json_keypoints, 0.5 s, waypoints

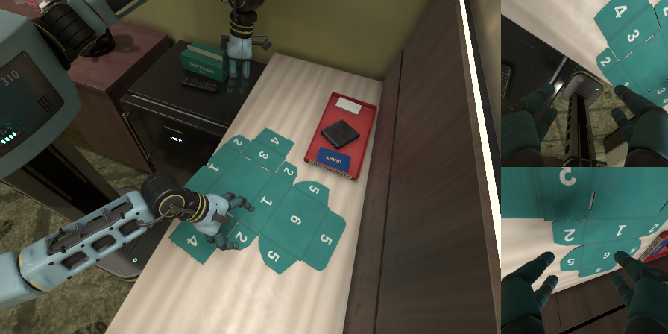R 628 15 956, 51 27 -82, 3 94 33, 78, tips 19 -47 132, 19 47 132, -19 47 132, -19 -47 132. L 454 387 1056, -10 -17 -98, 57 -82 9, 77, tips 19 47 131, 19 -47 132, -19 -47 132, -19 47 132. Base. Camera 711 -170 1534, -17 51 -84, 93 37 4
{"right": {"points": [567.0, -17.8, 1054.1, 626.6, -31.3, 939.8, 629.5, 60.7, 972.1], "thumb": [18.6, -47.1, 131.8], "index": [18.6, 46.7, 131.9], "middle": [-18.6, 46.7, 131.9], "ring": [-18.6, -46.7, 131.9]}, "left": {"points": [465.9, 407.2, 1173.6, 482.3, 347.2, 1060.0, 426.6, 426.6, 1051.7], "thumb": [18.6, 46.7, 131.3], "index": [18.6, -46.9, 131.8], "middle": [-18.6, -46.8, 131.8], "ring": [-18.6, 46.9, 131.8]}, "base": [0.0, 0.0, 0.000]}

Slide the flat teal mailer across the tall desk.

{"right": {"points": [567.2, -17.7, 1036.4, 626.6, -30.0, 922.5, 629.5, 59.7, 954.0], "thumb": [18.6, -46.2, 130.6], "index": [18.6, 46.1, 130.9], "middle": [-18.6, 46.1, 130.9], "ring": [-18.6, -46.1, 130.9]}, "left": {"points": [539.3, 394.6, 1122.9, 580.9, 338.7, 1014.4, 488.4, 358.2, 1010.1], "thumb": [18.6, 45.4, 130.5], "index": [18.6, -46.2, 130.8], "middle": [-18.6, -46.2, 130.8], "ring": [-18.6, 45.3, 130.8]}, "base": [-0.1, 0.0, 0.000]}
